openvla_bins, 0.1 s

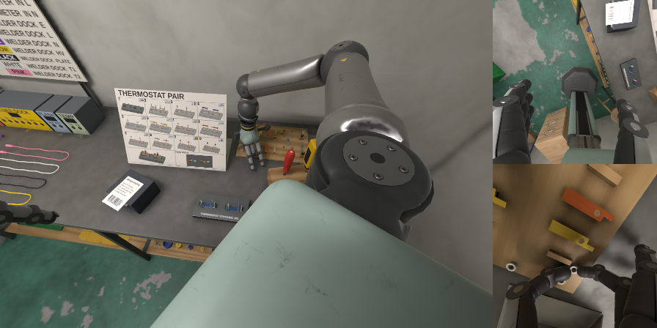R 8 -53 875, 1 63 78, 42 70 -57, 7, tips 0 -14 129, 23 92 138, 0 10 130, -23 95 136. L -335 121 246, 0 61 79, 62 -62 48, 126, tips 0 76 145, 23 -74 147, 0 -74 147, -23 -74 147. Base. Head -52 52. Camera 672, 0 -61 -79

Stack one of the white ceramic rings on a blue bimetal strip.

128 128 127 128 128 128 0 128 128 128 128 127 129 128 128 128 128 127 129 128 128 128 128 128 128 255 128 128 128 128 128 128 128 128 128 128 128 128 128 128 128 128 128
